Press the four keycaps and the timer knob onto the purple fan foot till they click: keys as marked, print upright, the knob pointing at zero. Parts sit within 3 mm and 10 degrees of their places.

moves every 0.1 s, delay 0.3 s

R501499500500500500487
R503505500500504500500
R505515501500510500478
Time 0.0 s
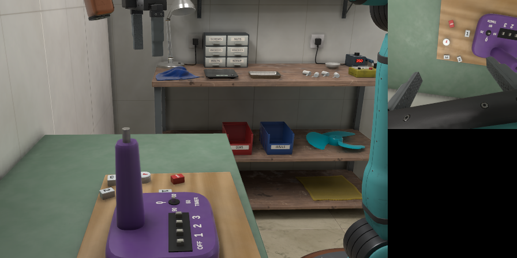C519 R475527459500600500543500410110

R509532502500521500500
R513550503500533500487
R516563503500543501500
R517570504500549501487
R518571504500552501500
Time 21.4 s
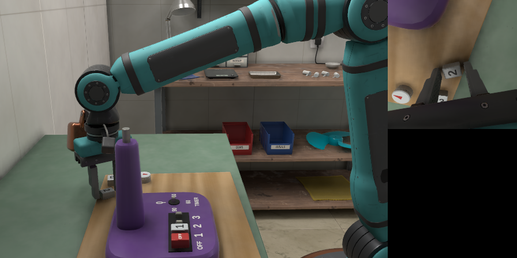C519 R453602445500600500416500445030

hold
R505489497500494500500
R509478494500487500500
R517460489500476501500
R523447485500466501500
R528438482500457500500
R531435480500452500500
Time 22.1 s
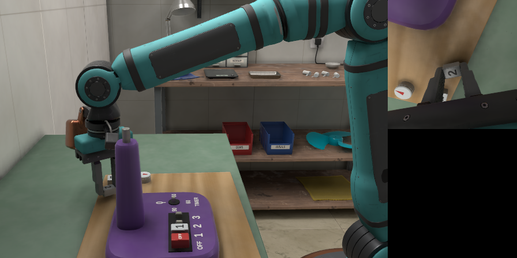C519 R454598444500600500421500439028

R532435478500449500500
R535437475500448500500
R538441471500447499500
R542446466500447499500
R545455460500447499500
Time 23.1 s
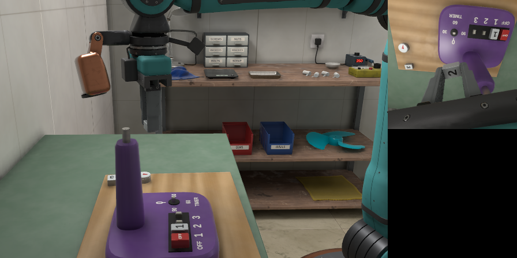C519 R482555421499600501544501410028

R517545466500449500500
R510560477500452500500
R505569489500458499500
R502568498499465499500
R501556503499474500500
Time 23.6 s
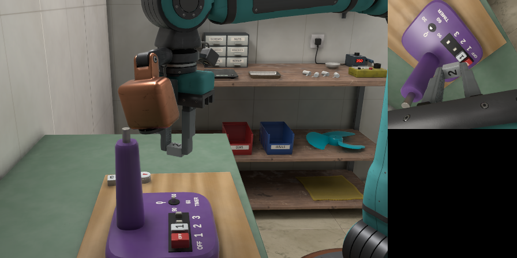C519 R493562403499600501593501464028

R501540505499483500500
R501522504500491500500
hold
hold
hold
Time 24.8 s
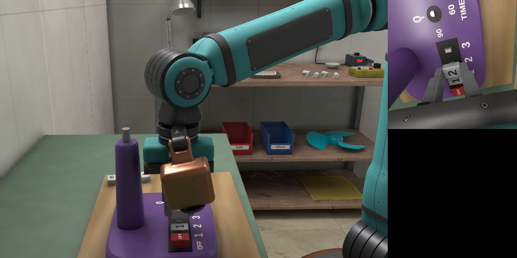C519 R493588402500600500600500506028

R501519500
R501520500
R500522500500500500500
R500521500
R501515501
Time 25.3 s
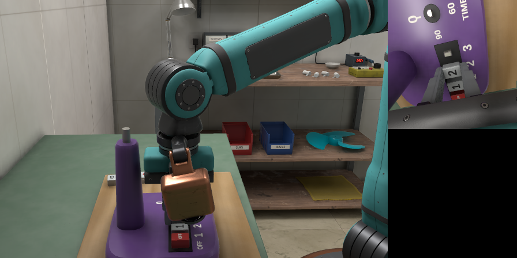C519 R493592402500600500600500506028

R501508501
R501503501
R501498501
R501497501
hold
hold
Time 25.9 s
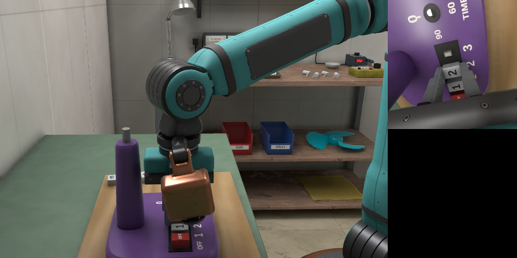C519 R493592402500600500600500506028

hold
R501497501500500500518
hold
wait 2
R500493502500498500500
R500483506500495500500
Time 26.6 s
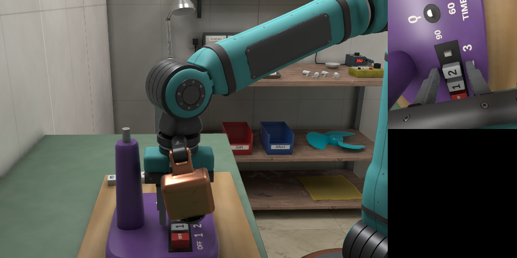C519 R493592402500600500600500506046

R506476517500492500500
R516474531500489500500
R526479546500490500500
R531485557500492500500
R530491565500499500500
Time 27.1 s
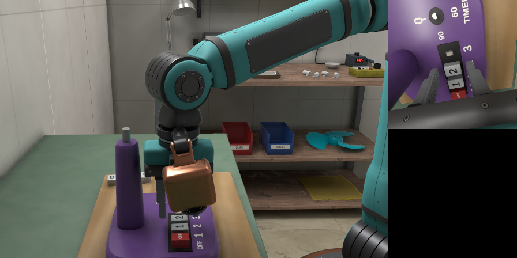C519 R493588404500600500599500511046

R526497570501506500500
R518501571501515500500
R508504571501523500500
R495507565501531500500
R479509556501538500500
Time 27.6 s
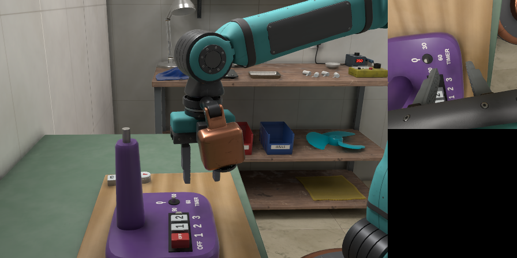C519 R504583426500600499598500518046

R464511545501544500500
R450512535501548500500
R440512526501550500500
R432513519500551500500
R428513513500550501500
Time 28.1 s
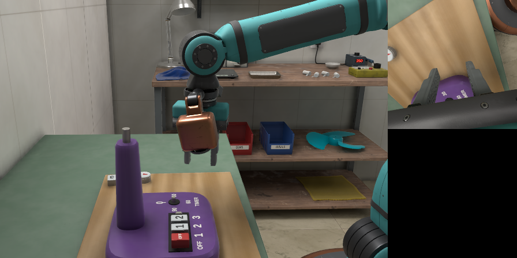C519 R501585450500600500597500476046

R426513510500548501500
R428512508501544501500
R432512506501540501500
R443510504501532501500
R457507502500524501500
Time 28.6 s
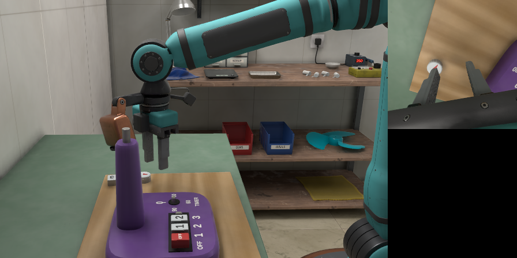C519 R475590459500600499559499420046

R473504501500515501500
hold
R495500500
hold
hold
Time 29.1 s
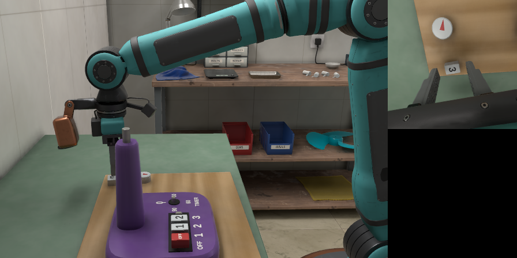C519 R454594461500600500520500402046

hold
R501506500
R501512499
R501517499
R501517499
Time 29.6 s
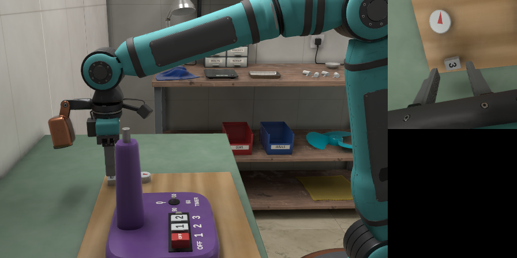C519 R452595461500600500518500402046

R501512500
hold
R502502500
hold
R501499499500500500460
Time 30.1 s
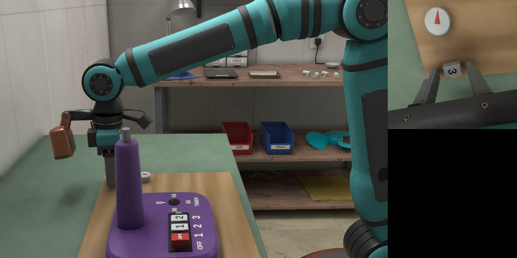C519 R452601461500600500518500402046

R501499500500500500460
R501498500500500500467
hold
hold
R501499499
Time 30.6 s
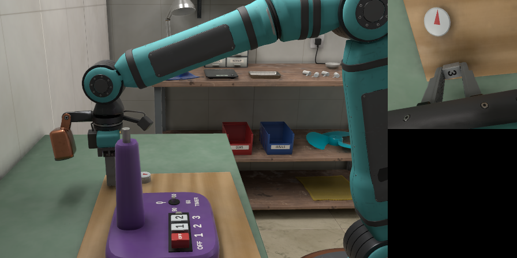C519 R452602461500600500518500402028

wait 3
R504490498500506500500
R508481495500513500500
R517474486500523500500
R528473477500530500500
R538475466500538500500
R547478459500543500500
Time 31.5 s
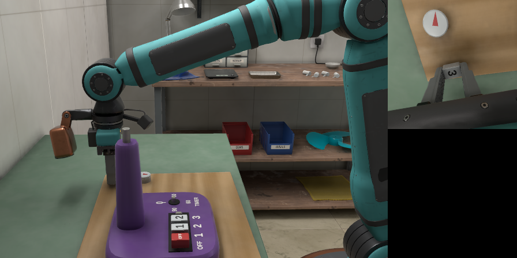C519 R453600460500600500512500401028

R552481454500547500500
R554484451500549500500
R554487448500550500500
R553489446499550500500
R549492445499549500500
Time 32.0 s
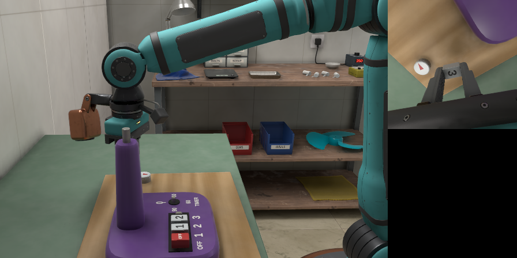C519 R467590447500600500461500408028

R544495444499547500500
R534498446499543499500
R524501449499538499500
R513502459499529499500
R506502470499521500500
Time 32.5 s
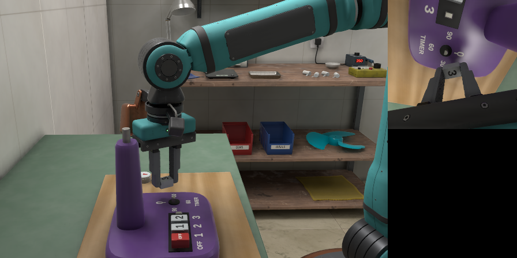C519 R487586426499600501411499454028

R502501483
R501500492500506500500
hold
hold
hold
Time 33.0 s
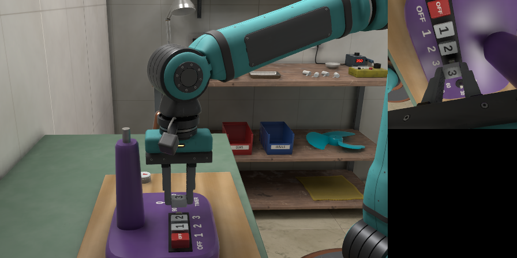C519 R493587410500600500400500492028

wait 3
R500499501
hold
hold
R500502501
R501506501
R501509501
R501509500
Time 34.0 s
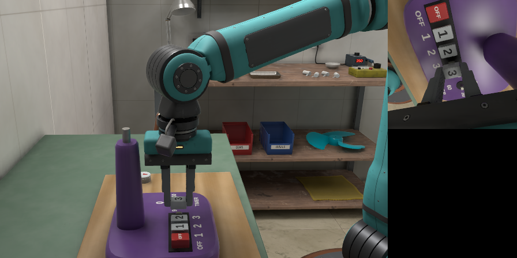C519 R493587409500600500400500494028

R501511500
R501515500
R500520501
R500522501
R500521501
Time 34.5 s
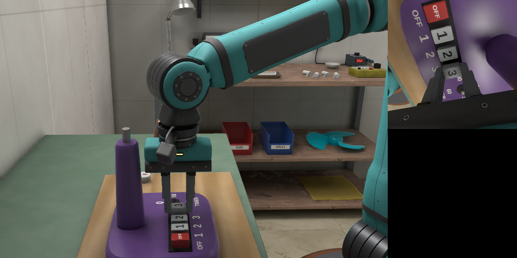C519 R493591409500600500400500494028

R500520501
R500514501
R500508501
R500503501
R500498501
R500497501
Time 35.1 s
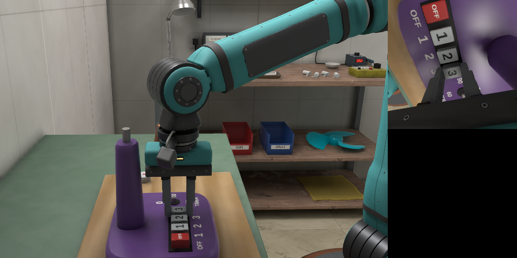C519 R493593409500600500400500494028

hold
hold
hold
R501497501500500500518
hold
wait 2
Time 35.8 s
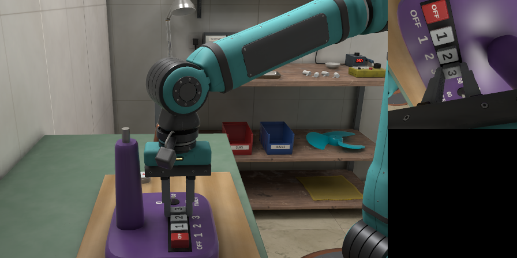C519 R493593409500600500400500494028

R501493502500498501500
R501484506500496501500
R499478516500492500500
R495479530500489500500
R489486545500486500500
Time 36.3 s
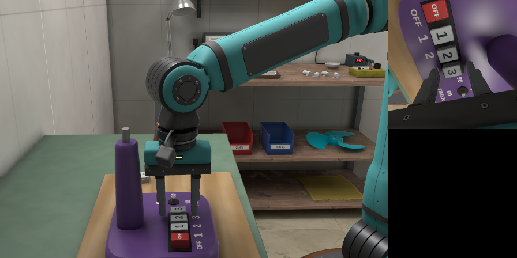C519 R493592409500600500400500493046

R482494558500483500500
R476502565500482500500
R472508568500481500500
R470512568500481500500
R469515568501482501500
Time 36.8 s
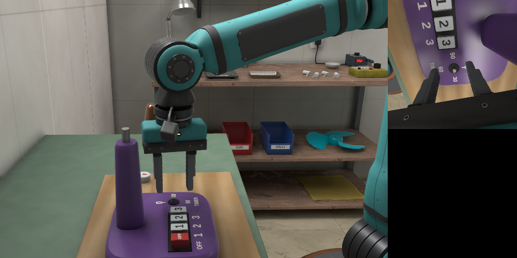C519 R490585422500600500402500478046

R469516566501483501500
R470516562501484501500
R474514553501487500500
R480511540501491500500
R488506525501494501500
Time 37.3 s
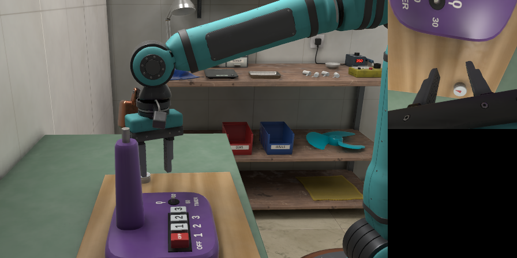C519 R478590449500600499411500454046

R494503513
hold
hold
R501499500
hold
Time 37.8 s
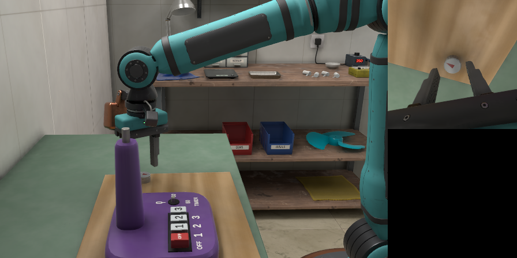C519 R470595465500600500418500442046

hold
hold
R501498499
R502498498
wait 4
R500506500
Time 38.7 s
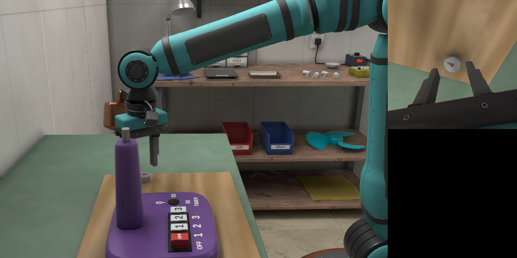C519 R470595465499600500419500442046

R500512500
R500517500
R501517500
R501512500
R501507500
hold
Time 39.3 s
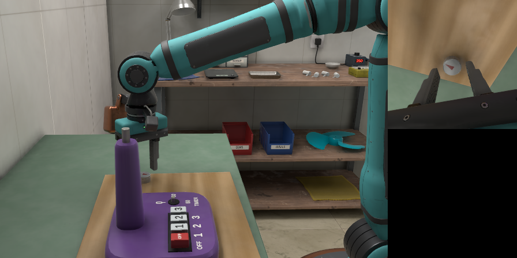C519 R470598465499600500419500442046

hold
R501499499500500500460
R501499499500500500460
R501499499500500500461
hold
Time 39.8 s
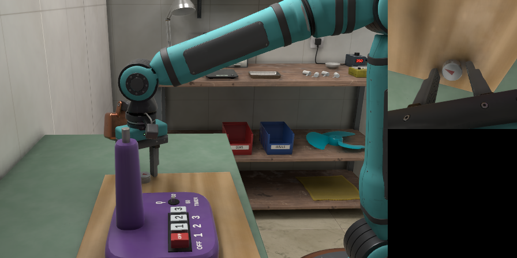C519 R470601465499600500419500442046

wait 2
R501495500500493500500
R502492500500484500500
R504488499500473500500
R507486498500464500500
R511485497500456500500
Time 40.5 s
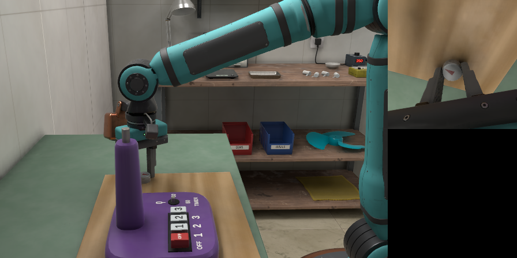C519 R470601465500600500419500441031

R515484496500451500500
R520484497500448500500
R523485498500447500500
R525487499500447500500
R526488500500447500500
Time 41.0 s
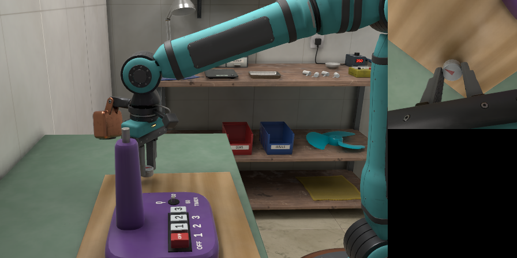C519 R472597464500600500458500409031

R527489500500447500500
R528489499500447500500
R528490498500447500500
R527491496500447500500
R526492493500447499500
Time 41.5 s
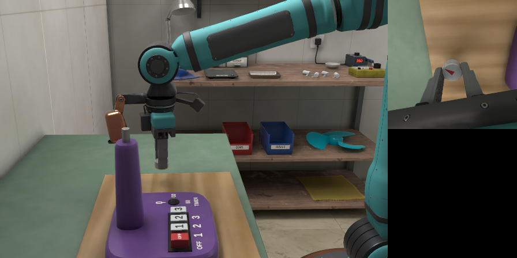C519 R482592463500600500531500405031

R524492490500447499500
R521492485500447500500
R517493479500447500500
R511494468500447500500
R505495458500447499500
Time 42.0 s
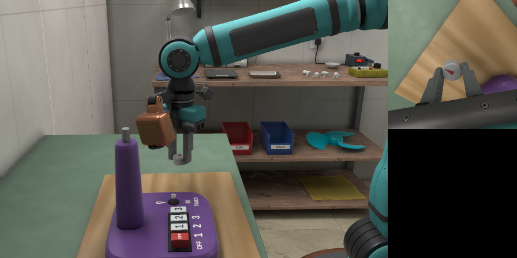C519 R492588461500600500587500451031

R497495446500448499500
R492496437500449500500
R488498434499453500500
R487500438499457500500
R489502451499467500500
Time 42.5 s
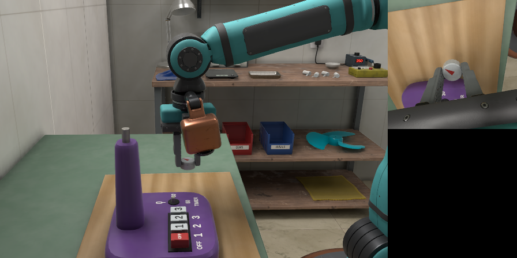C519 R496586448500600501597500523031

R491503465499477500500
R495502481
R498501491500494500500
R500500497500498500500
hold
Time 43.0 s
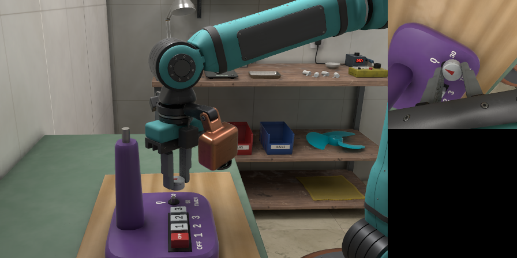C519 R491587426500600500570500571031

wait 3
R501499501
hold
hold
R501503501
R501506501500499500500
R501509501
R501509501
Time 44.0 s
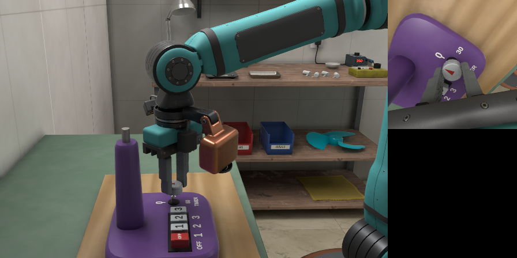C519 R490587423500600500566500575031

R501510500
R500511500
R500510501
hold
hold
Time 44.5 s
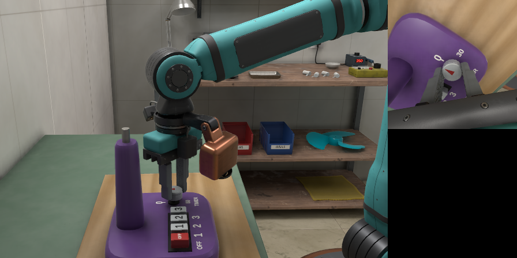C519 R490590423500600500566500575031

hold
R501511501
R501519501
R501521501
R501520501
R501514501
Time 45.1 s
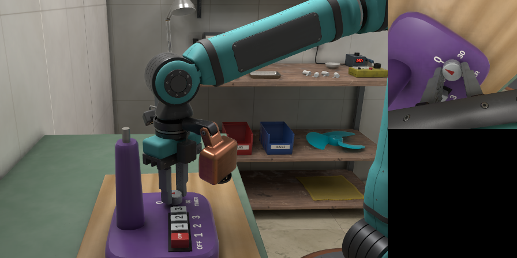C519 R490592423501600500566500576031

R501508501
R501502501
R501498501
R501497501
hold
hold
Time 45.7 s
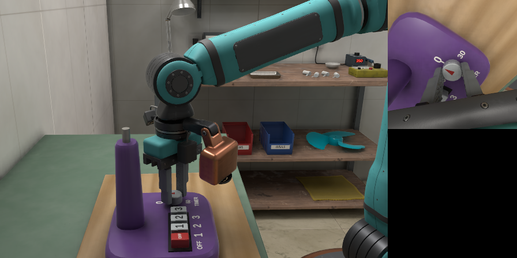C519 R490592423500600500566500575031

hold
R501497501500501500516
hold
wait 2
R501493500
R502482501
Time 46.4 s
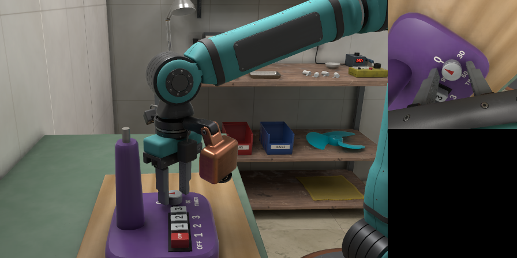C519 R490592424500600500566500575047

R503469502
R503456504
R504449504
R504446505
R505452504
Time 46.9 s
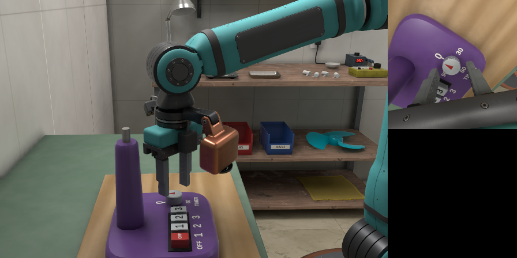C519 R490586424500600500566500575047

R504463504
R503476502
R502487501
hold
hold
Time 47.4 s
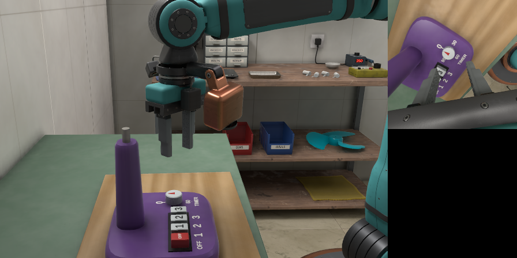C519 R492568425500600500566500575047

hold
hold
hold
hold
hold
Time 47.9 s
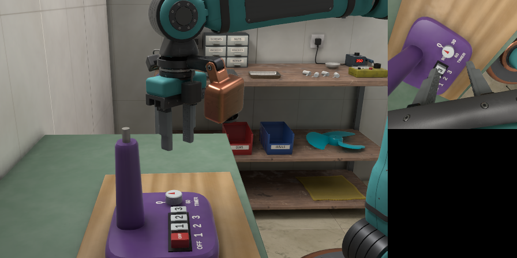C519 R492566426500600500566500575047

hold
hold
hold
hold
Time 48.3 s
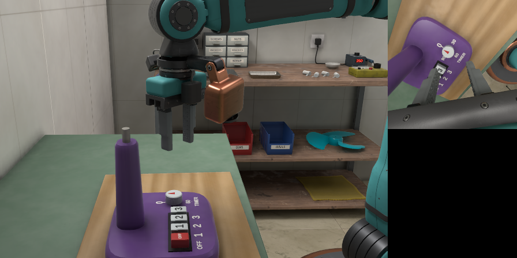C519 R492566426500600500566500575047

hold
hold
hold
hold
hold
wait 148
done
